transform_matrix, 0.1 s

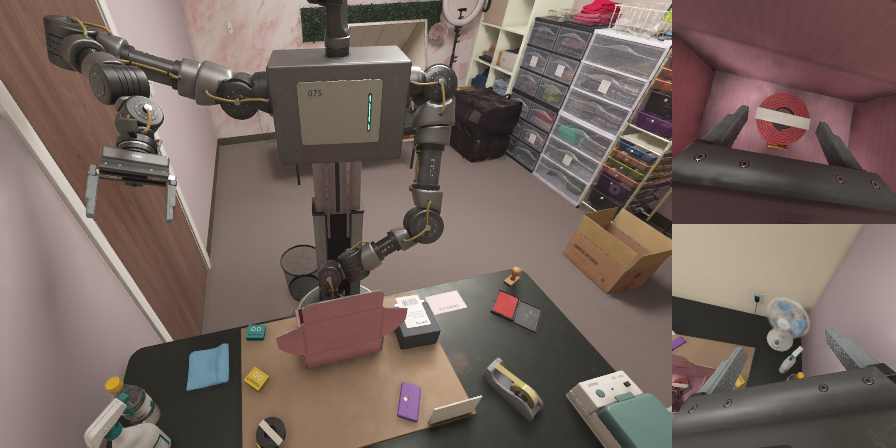R 478 -409 1351, 86 8 -50, 32 -84 43, 110. L 422 -31 785, 50 8 -86, 17 -99 0, 95. Base. Camera 961 -57 1709, -76 3 -65, 6 100 -2
right matrix: 0.385 0.323 0.864 0.478 0.533 -0.842 0.078 -0.409 0.753 0.431 -0.497 1.351; gripper: 0.110
left matrix: 0.852 0.171 0.496 0.422 0.149 -0.985 0.084 -0.031 0.503 0.003 -0.865 0.785; gripper: 0.095
base: 0.000 0.000 0.000

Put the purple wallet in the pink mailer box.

right matrix: 0.385 0.323 0.864 0.478 0.534 -0.842 0.077 -0.408 0.753 0.432 -0.497 1.351
left matrix: 0.852 0.171 0.495 0.420 0.149 -0.985 0.083 -0.030 0.502 0.003 -0.865 0.824
